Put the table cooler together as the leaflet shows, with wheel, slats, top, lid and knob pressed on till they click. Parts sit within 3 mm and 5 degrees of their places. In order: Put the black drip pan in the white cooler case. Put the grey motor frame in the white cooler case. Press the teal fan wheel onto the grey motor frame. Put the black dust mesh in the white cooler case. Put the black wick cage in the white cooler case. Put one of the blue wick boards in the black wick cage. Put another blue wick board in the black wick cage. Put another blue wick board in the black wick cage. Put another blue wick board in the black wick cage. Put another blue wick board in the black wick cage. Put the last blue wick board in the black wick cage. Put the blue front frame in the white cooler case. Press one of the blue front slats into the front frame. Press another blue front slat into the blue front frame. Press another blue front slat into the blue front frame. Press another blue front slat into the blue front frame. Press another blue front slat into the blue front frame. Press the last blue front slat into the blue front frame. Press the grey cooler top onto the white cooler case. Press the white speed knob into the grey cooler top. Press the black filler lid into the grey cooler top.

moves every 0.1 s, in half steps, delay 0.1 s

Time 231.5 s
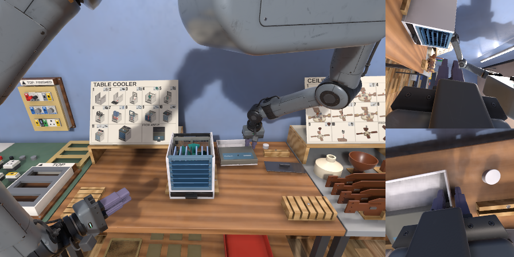C526 R570646490500597526600499501023e608547409 L450608370572493569494400496011e421528306

hold
hold
R500498500
R500484500
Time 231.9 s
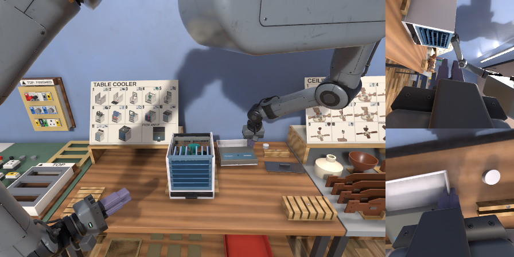C526 R570646491500597526600500501004e608547409 L451608370572493569494400496011e421528306

R500464496
R499436483
R499414471
R499406464
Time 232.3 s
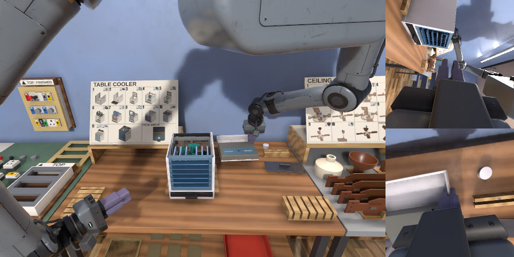C526 R570635488500597526600499501004e612548405 L451608370572493569494400496011e421528306

R497406463
R493406461 L500500500
R493408458
R487410457
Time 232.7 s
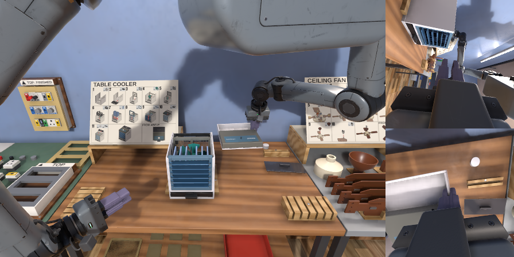C526 R569612478500597526600500501004e612551389 L451608370572493569494400496011e421528306

R480414452
R468420450
R453430446e417510452
R437444445499504502500e439504465
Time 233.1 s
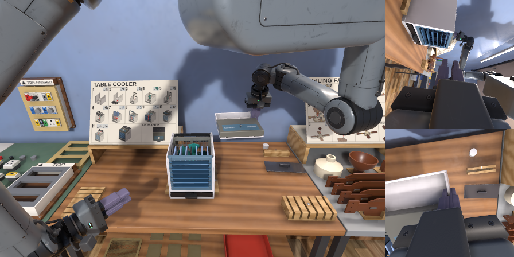C526 R563594467500596526600499501004e596554376 L451608370572493569494400496011e421528305

R426458445
R417470447
R414480449
R410488452
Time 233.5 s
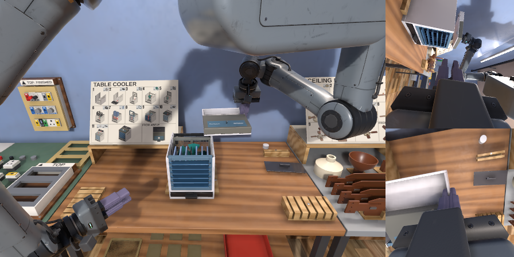C526 R548588457501596526600499499004e593554373 L451608370572493569494400496011e421528305

R409494454e486502522
R409502454499502502500e482502529
R411512455
R421530461497502501500
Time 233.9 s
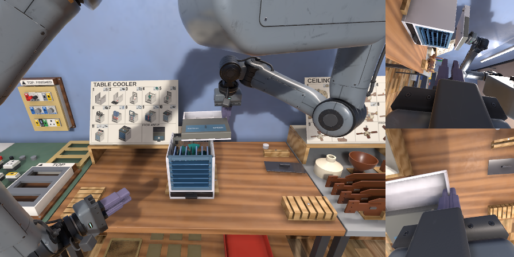C526 R526588445501596527600499498004e592555381 L451608370572493569494400496011e421528305

R438546471499502502500
R464542485
R489528495498500503500
hold
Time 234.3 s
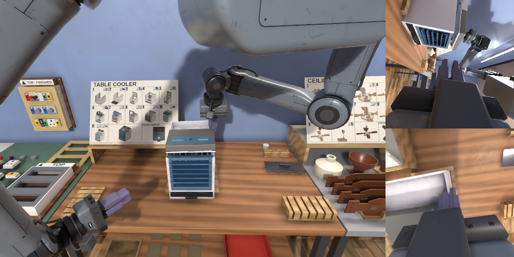C526 R517595441502596527600499497004e593554389 L451608370572493569494400496011e421528305

R498502499
hold
R500500500
hold
R500506500
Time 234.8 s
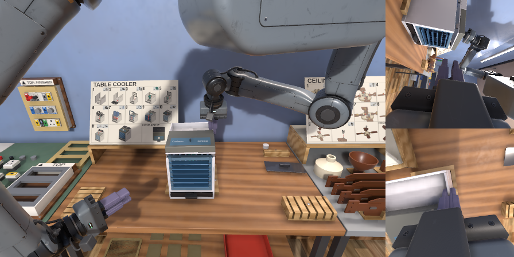C526 R517597441501597526600500497004e593554390 L451608370572493569494400496011e421528305

R500512500499500502500
R500516500
R500516500
hold
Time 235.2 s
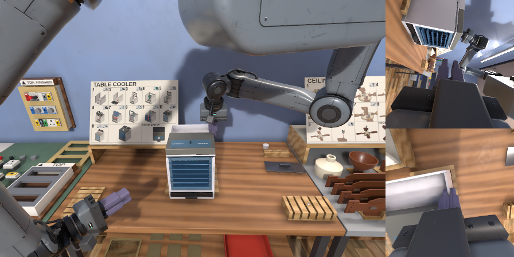C526 R517600441500597526600500497004e595553392 L451608370572493569494400496011e421528305

hold
R500500500
hold
R500500500500502500515
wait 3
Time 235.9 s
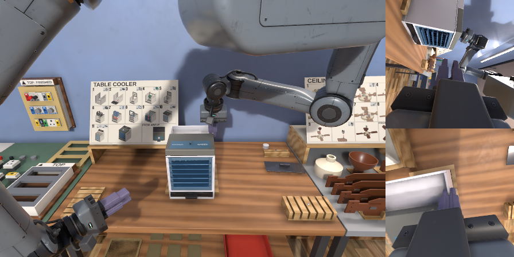C526 R517600441501597526600500496016e595553392 L451608370572493569494400496011e421528305

hold
hold
R500498500
R500482496
R495462490
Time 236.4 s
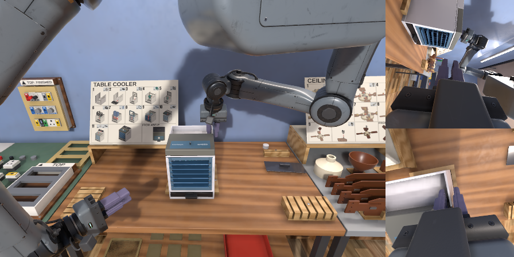C526 R517598441501597526600500496019e595554391 L451608370572493569494400496011e421528305

R473448479
R450444474
R423468472e433496506
R409500472
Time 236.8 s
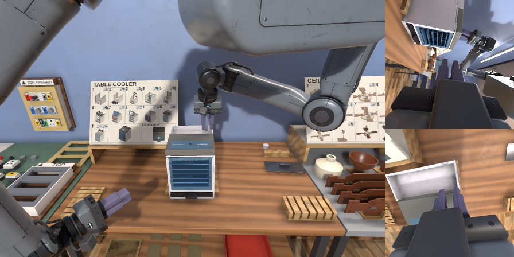C526 R507589435500597526600501496019e583554388 L451608370572493569494400496011e421528305

R428526479
R459540487
R485538493
R497528498
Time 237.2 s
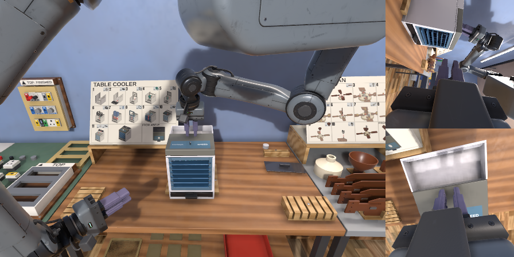C526 R496594432501596526600500496019e578552395 L451608370572493569494400496011e421528305

R498528499
R500530500
hold
hold
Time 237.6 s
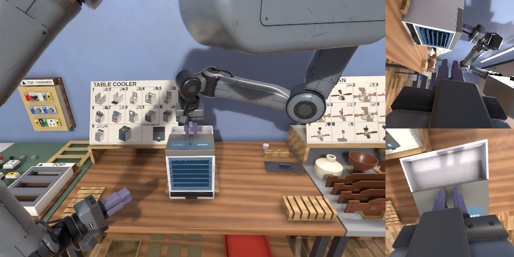C526 R496595432501597526600500496019e578552395 L451608370572493569494400496011e421528306

R500512500
R503494499500498500532
R518474509502490501500
R541458525502484501500
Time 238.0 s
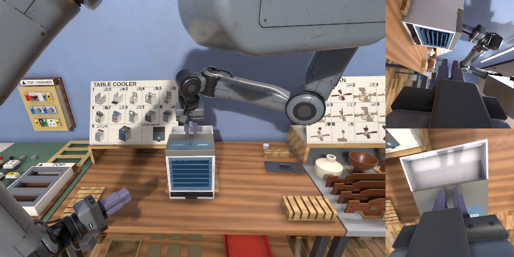C526 R497592433500597525600500499019e578553393 L450608370572493569494400496011e421528305

R569470540500482500500e527508456
R587486549500480500500e535506454
R594494553500480500500e536504456
R593494555500480500500e525502459
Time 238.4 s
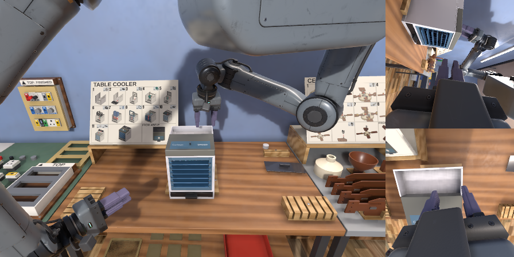C526 R515588443496597525599501514051e585554383 L451608370572493569494400496011e421527305

R593498555503482499500e511502460
R591500554503482499500e496500465
R591504554501484498500
R593510555501486498500
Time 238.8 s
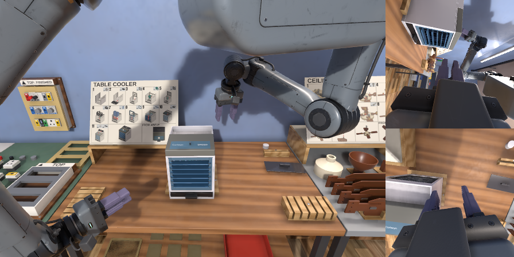C526 R536588455492597525596500528051e585554374 L451608370572493569494400496011e421527305

R591516554500488500500
R591520554500492500500
R589524554501494498500
R590528555501496498500
